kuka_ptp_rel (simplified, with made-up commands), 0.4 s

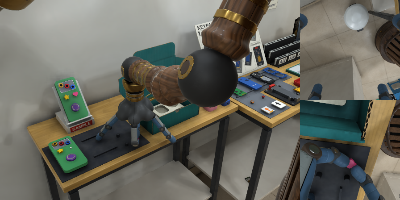R joints -80 38 123 94 148 73 23, 476 -219 859, 0 0 -100, -47 88 0, 11, tips 0 -15 163, 132 0 169, 0 16 163, -135 0 166. L joints 43 53 -80 84 52 -95 126, 730 242 1122, 0 0 -100, 0 -100 0, 195, tips 0 110 179, 110 0 179, 0 -110 179, -110 0 179. Torso joints 684. Camera 3 489 1552, 43 -73 -52, -86 -50 0

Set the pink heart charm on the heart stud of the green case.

R: PTP_REL {A1 0.85, A2 2.22, A3 -3.82, A4 2.26, A5 -2.87, A6 3.30, A7 2.61}
R: GRIP(0.0)
R: SET_thumb({thumb_x 0.0, thumb_y 1.2, thumb_z -0.6})
R: SET_index({index_x -1.2, index_y 0.0, index_z 1.1})
R: SET_ring({ring_x 7.3, ring_y 0.0, ring_z 3.9})
